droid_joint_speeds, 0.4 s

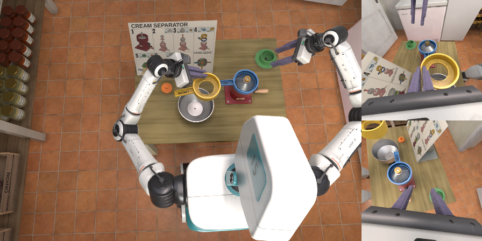R joints 89 53 -75 78 -76 83 -40, 575 -269 998, 19 41 -89, 91 -42 0, 60. L joints 55 32 -32 100 -95 88 -27, 510 61 1009, 15 -70 -70, -98 -21 0, 7. Torso joints 330. Base. Camera 86 179 1979, 23 -1 -97, -6 -100 0

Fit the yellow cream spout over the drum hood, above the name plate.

[-0.26, 0.10, 0.05, -0.04, 0.03, -0.39, -0.09, 0.22, 0.00, -0.06, -0.13, 0.35, -0.44, -0.15, 0.76, 1.00, 0.000, 0.000, 0.000, 0.000]
